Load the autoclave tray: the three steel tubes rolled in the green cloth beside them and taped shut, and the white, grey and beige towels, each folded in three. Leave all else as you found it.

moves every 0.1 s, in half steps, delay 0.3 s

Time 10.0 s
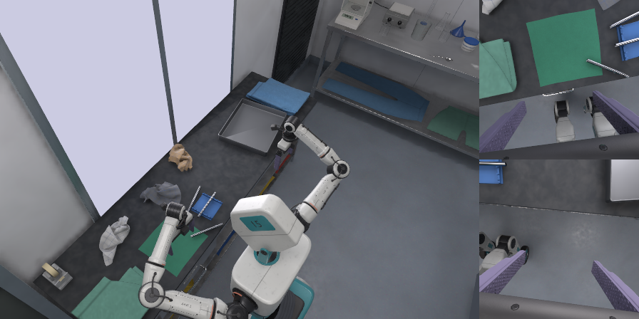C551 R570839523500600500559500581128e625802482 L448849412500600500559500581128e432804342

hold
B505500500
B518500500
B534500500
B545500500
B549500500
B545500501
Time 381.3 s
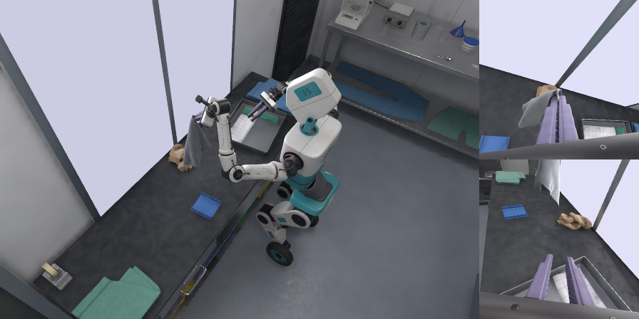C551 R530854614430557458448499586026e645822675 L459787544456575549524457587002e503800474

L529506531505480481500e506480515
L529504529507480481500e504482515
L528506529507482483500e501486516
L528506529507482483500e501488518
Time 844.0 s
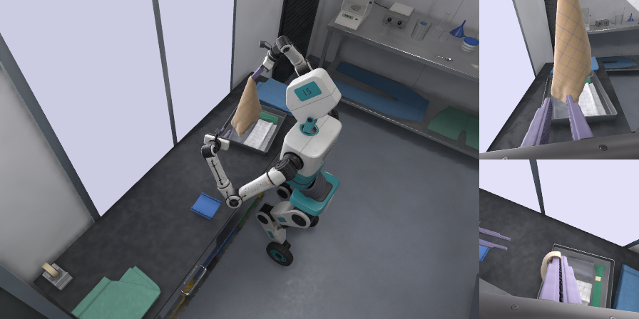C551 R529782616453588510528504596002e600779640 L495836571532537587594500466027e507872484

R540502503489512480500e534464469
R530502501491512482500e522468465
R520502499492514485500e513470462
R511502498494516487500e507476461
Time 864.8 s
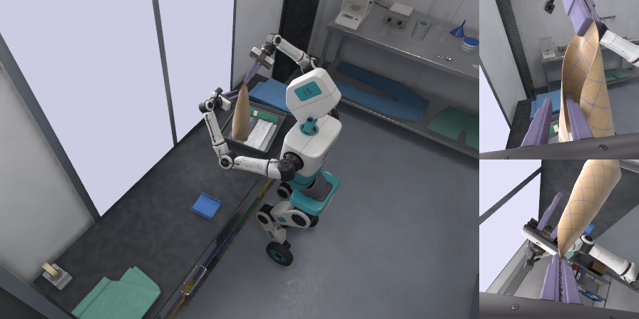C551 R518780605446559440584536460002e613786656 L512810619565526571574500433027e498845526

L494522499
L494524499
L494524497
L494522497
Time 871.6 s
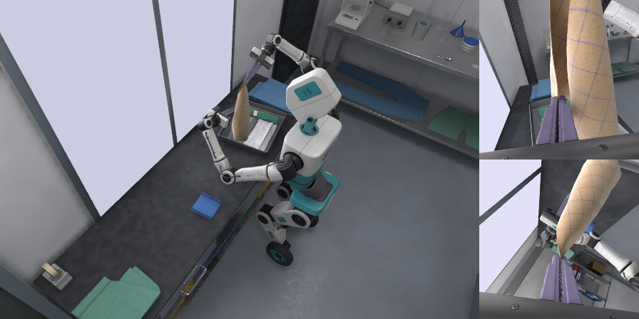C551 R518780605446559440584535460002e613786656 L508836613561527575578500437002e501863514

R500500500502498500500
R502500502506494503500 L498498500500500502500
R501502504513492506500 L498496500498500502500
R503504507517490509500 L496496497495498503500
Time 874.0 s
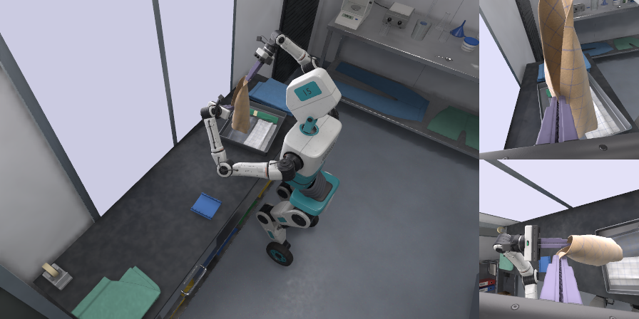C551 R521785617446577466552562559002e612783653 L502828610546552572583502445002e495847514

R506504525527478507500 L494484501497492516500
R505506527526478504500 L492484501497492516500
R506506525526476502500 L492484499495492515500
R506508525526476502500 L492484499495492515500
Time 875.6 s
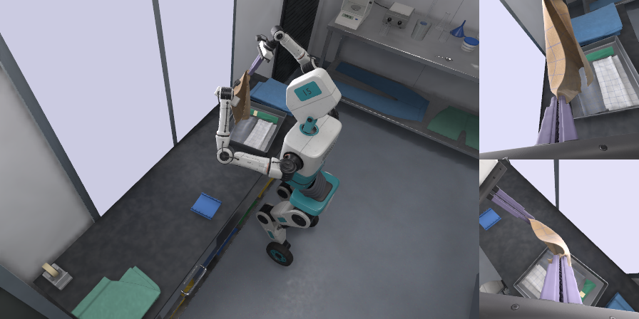C551 R525791640453587488484505599002e612784653 L497815609504576565588529461002e494823518

R506514538519470497500 L505486509486492508500e516452515
R506514538519470495500 L506486511486492510500e520452524
R503516539519470497500 L508488514486492510500e523454522
R503516539519470497500 L508488512486492508500e525454522
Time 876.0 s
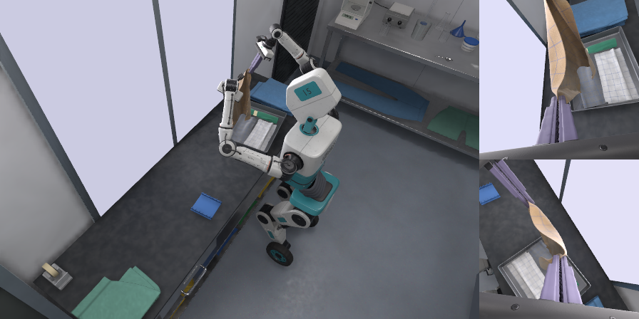C551 R527793648457590490463493593002e610785653 L497812610497582557588530462002e497814521

R505516541519472497500 L508486512486494508500e526454525
R503514539519472497500 L510486514486494508500e530456527
R503514539518474499500 L509488516488494510500e532458528
R502514535518474499500 L510490514488494508500e534462526
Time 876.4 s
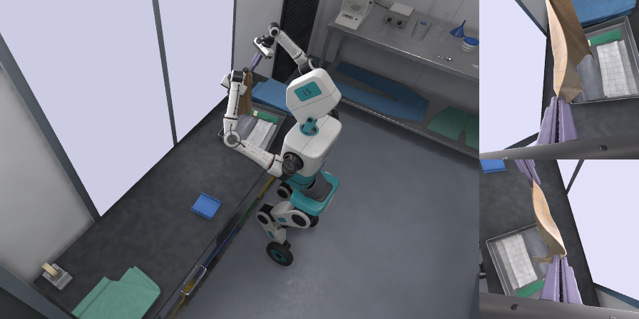C551 R527797656461592493443482580002e609785652 L499809613489588547588531464002e501803527

R502512535516476499500 L510488512488494508500e536464526
R503512533514478498500 L510488512489494506500e536466526
R503512531514480498500 L508490512491494507500e534470524
R502510527512482500500 L506492511491496507500e533474520
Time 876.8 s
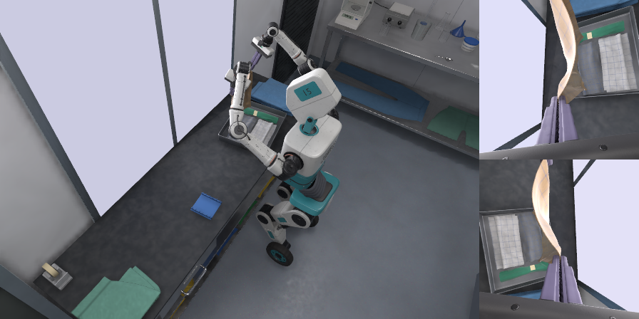C551 R528800664463593497428473564002e608786653 L501807616482591537588532465002e508794533

R500508522510484500500 L505494509493496505500e530478517
R501506518510486500500 L505494507495498503500e522482512
R500504512508490501500 L503494505495498503500e521486510
R499502506504494501500
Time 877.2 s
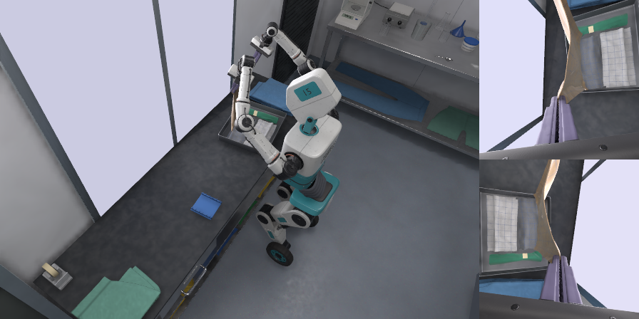C551 R528802671464593501420468550002e608787654 L503805619476593529588533465002e516788538

hold
hold
L500500500
hold
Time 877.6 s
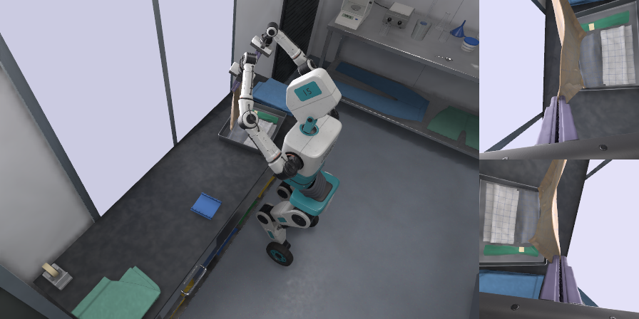C551 R528803673463593503416466543002e609788655 L503804619475593526588534466002e520785541

hold
hold
hold
hold
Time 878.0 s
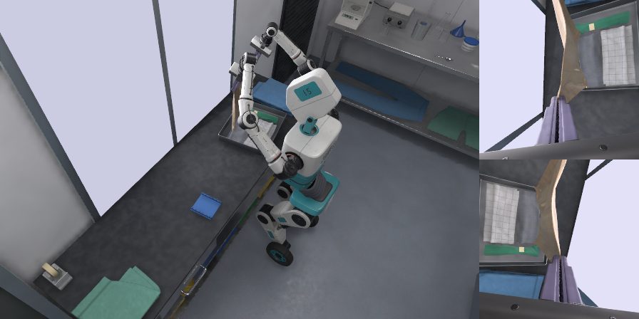C551 R528803673464593503416466543002e608788654 L503804619475593526588534466002e520785540

hold
hold
hold
hold
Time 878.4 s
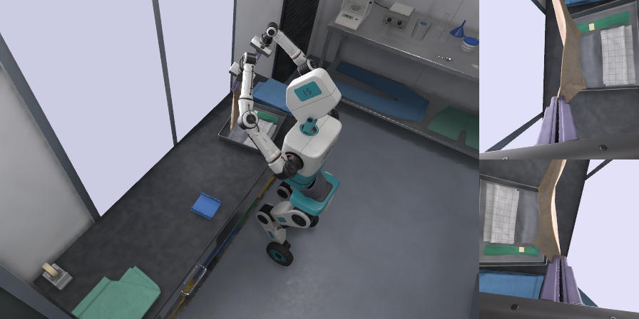C551 R528803673464593503416466543002e608788654 L503804619475593526588534466002e520785541

hold
hold
hold
hold
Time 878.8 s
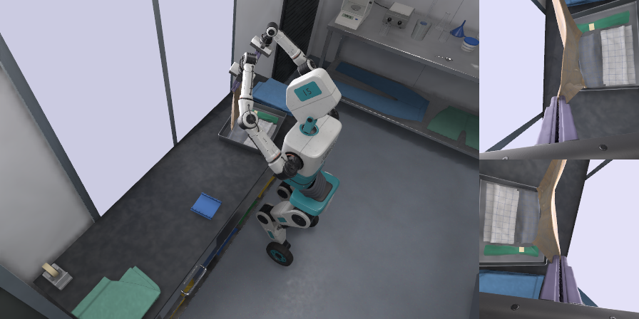C551 R528803673464593503416466543002e608788654 L503804619475593526588534466002e520785541

hold
hold
hold
hold
hold
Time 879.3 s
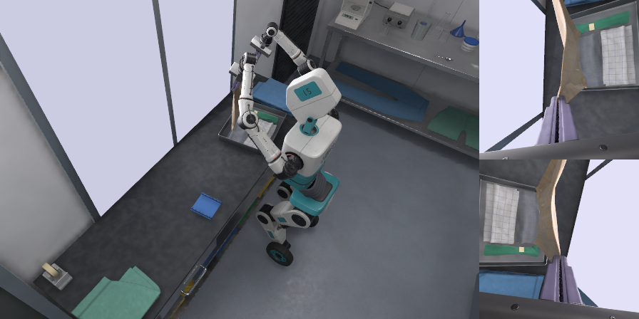C551 R528803673464593503416466543002e608788654 L503804619475593526588534466002e520785541

hold
hold
hold
hold
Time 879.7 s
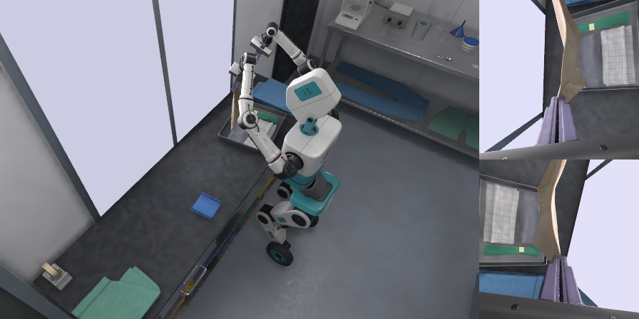C551 R528803673464593503416466543002e608788654 L503804619475593526588534466002e520785541

R498502502 L496504501
R495506505 L493508503
R491510507 L489510504498500502500
R491510507502500498500 L489510504
R488510508 L489512506498500502500
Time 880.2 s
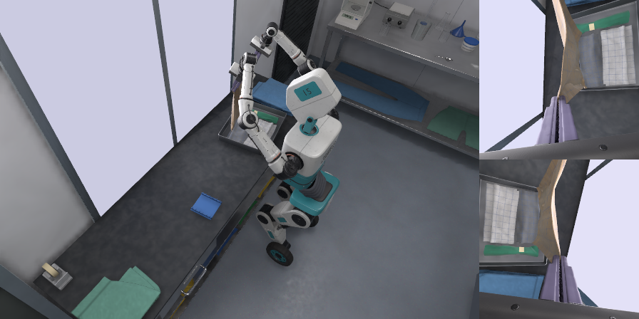C551 R528803673464593503417466543002e608788654 L503804620475593526588534466002e520785541

R488510508 L485514506
R488512510502500500500 L485514506498500502500
R486514510504500499500 L487514506
R486514510 L487514506
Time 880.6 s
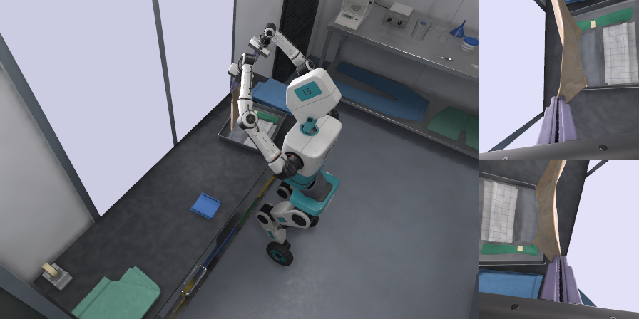C551 R526805675464593504416466543002e606788654 L501806620474593525587534465002e520786542

R486514508 L485516506498500502500
R488514508502500500500 L487518506
R490514509 L489518506
R491514507502500498500 L489516504
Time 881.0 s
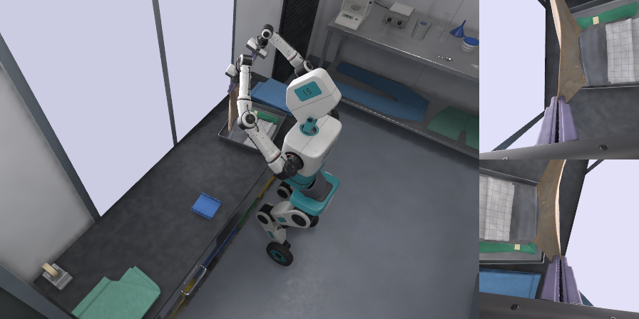C551 R523808677465594505416466543002e604789653 L498810622473593524587534464002e520788543

R491516505 L491516503
R495516503 L495518503498500502500
R499516504 L498518502
R502516500 L500518500
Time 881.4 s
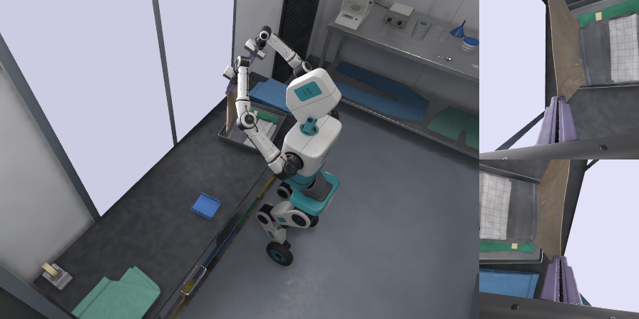C551 R521811678465594506416466542002e602791652 L495813623473594523587534464002e519790544

R503518496 L500518498
R505520497e521508518 L505520497
R507522497500498500500 L509522497
R509520495 L511520496
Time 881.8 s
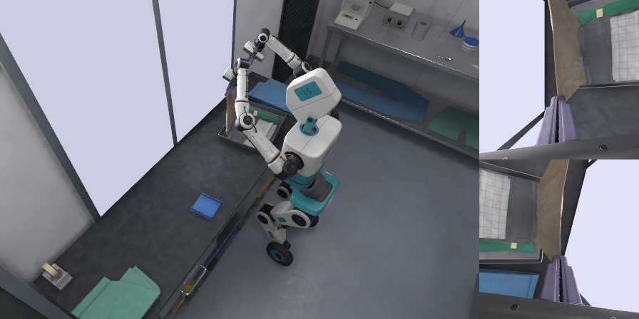C551 R520815679466594507416466542002e603793655 L494817623472594522587534463002e517792543

R511520496 L511518494500500498500
R513518494 L513518494
R515516492 L515516492e490502488
R520512491 L518512491
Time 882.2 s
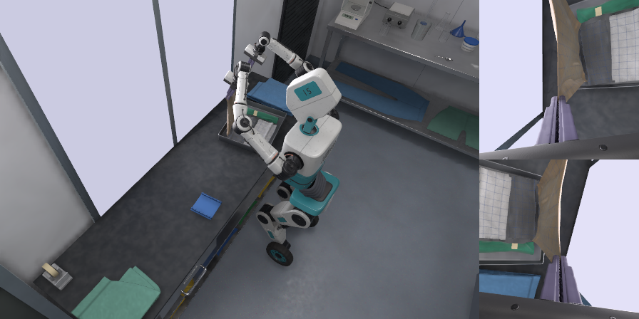C551 R521819678466594507416466542002e607795659 L496822622472593522587534464002e514794541

R522512490 L522512490
R524514488 L522514490
R524518488 L522516490
R526522488 L526522488e492500485
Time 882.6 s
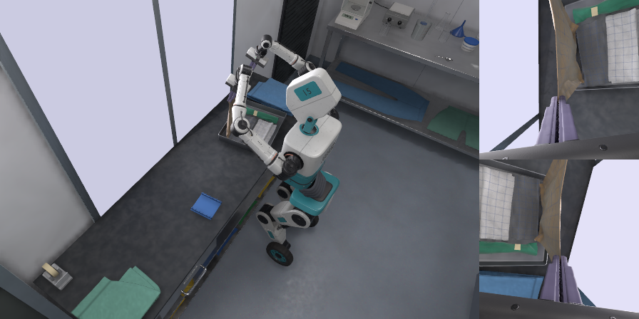C551 R525823677465594507416466542002e612798663 L499825621473594522587534464002e511795539

R527526486 L529528487e493492481
R525526486 L525528486e492496486
R520524489 L520522489
R513516496 L511514494
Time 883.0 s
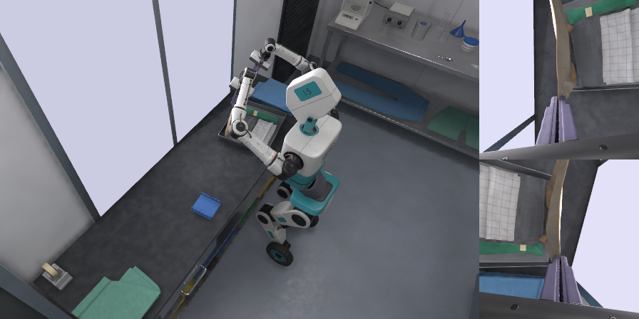C551 R530827674465594507416466542002e619801666 L504829619473594522587534464002e509796536

hold
hold
L500500500
hold
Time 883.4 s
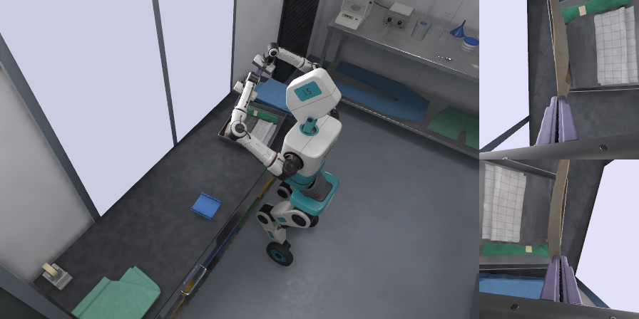C551 R534832672465594507416466542002e624804669 L509834616473594522587534464002e508797534

hold
hold
hold
hold
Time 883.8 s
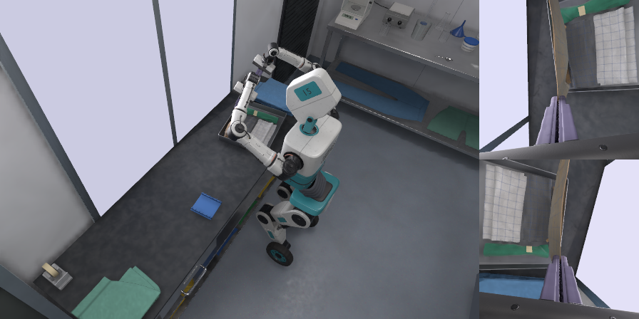C551 R535832672466594507416466542002e624804669 L509834616473594522587534464002e508797534

hold
hold
hold
R505498497 L507498497
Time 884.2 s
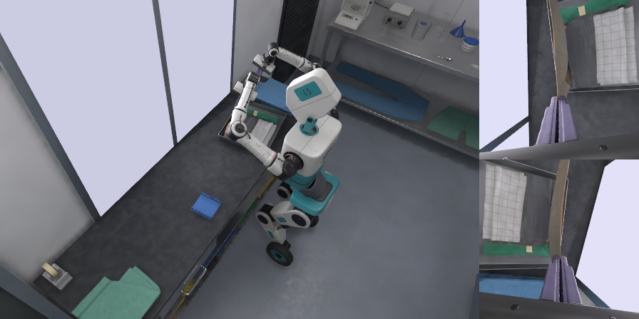C551 R535832672466594507416466542002e624804669 L509834616473594522587534464002e508797534

R511496494 L511496496
R515492492 L515492492
R517492493 L518492491
R520492491 L518492491
R520494491 L518492491
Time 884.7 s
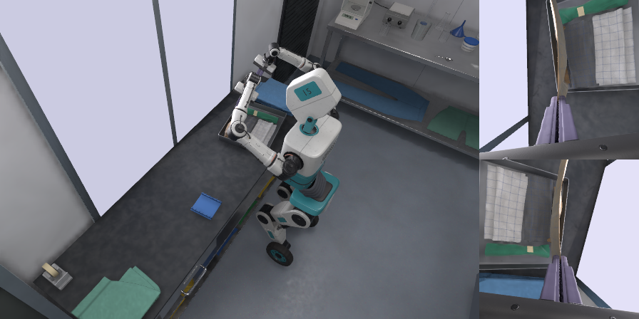C551 R536831671465594507416466542002e625804669 L510833616473594522587534464002e508796534

R518496491 L520494491e505488495
R518496491e518494501 L520498491e505484493
R520498491 L518498491e506482491
R520498491 L518500491e506484491
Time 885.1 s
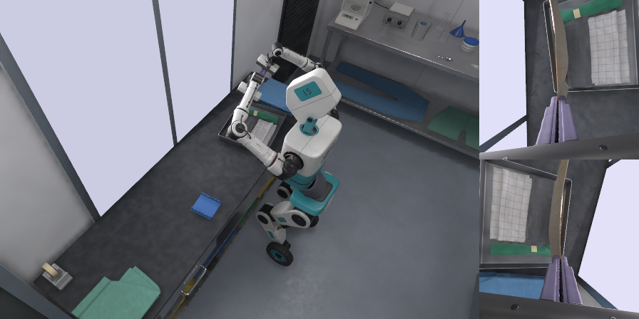C551 R540830670465594507416466542002e628804670 L514832614473594522587534464002e508795533

R520500491 L518500491
R518500489 L520500491
R520500489 L520500489
R520500491 L520500491
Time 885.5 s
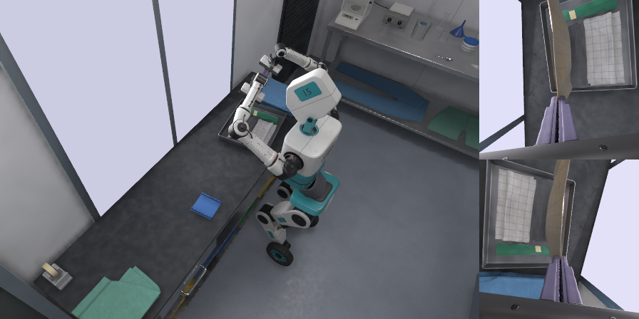C551 R544829668465594507416466542002e632804670 L519832612473594522587534464002e509792531

R517500493 L518500491
R515500492 L515500492
R513500494 L511500494
R509500495 L509500495
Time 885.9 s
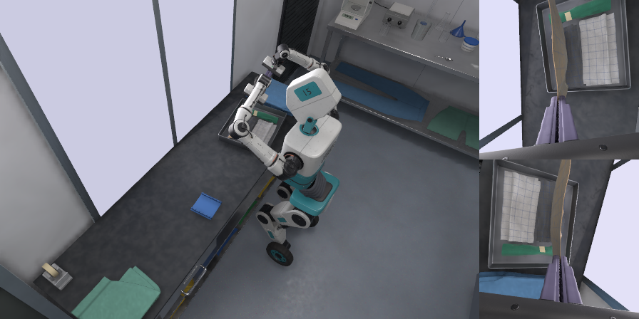C551 R549829666465594507416466542002e635805671 L523832610473594522587534464002e510791531

R505500497
L502500500
hold
hold
